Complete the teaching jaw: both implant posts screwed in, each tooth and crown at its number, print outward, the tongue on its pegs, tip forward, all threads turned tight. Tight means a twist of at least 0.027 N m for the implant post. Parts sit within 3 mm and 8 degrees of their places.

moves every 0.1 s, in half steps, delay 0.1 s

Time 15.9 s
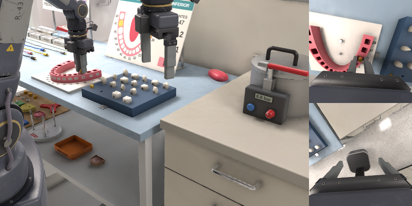C525 R500565435500600500541500409110e457485373 L430614568500600500585500447020e393508518

L499498498500382500500
L499498498500384500500
L499498498500382500500
L499498498500384500500
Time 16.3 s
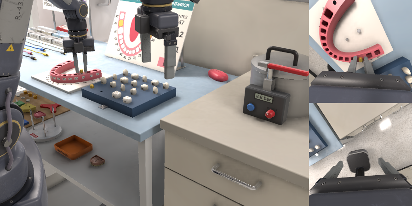C525 R500565435500600500541500409110e457485373 L430614568500600500596500528020e399507515

L499498498500384500500
L499498496502384499500
L499498498502384499500
L499498498500384500500
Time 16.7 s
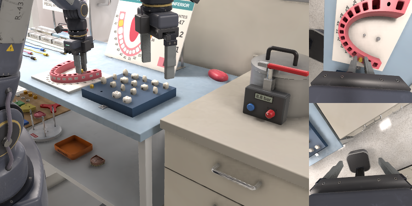C525 R500565435500600500541500409110e457485373 L430614568500600500553500585020e405506512

L497498499500384500500
L499498498500384500500
L499498496500384500500
L499498498500384500500e531510486
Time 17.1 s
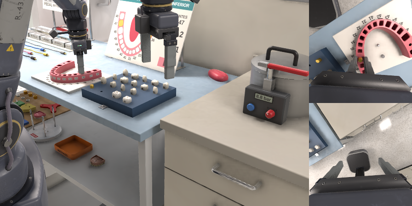C525 R500565435500600500541500409110e457485373 L430614568500600500463500593020e412508508

L497500499500390500500
L499498498502432499500
L499498498500472500500
hold
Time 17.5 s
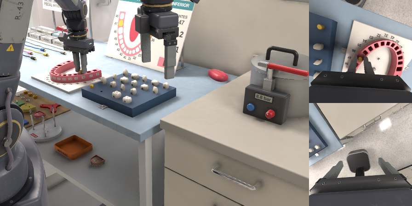C525 R500565435500600500541500409110e457485373 L430614568500600500413500549020e418509505

L497498499500500500480
hold
L499498498
hold
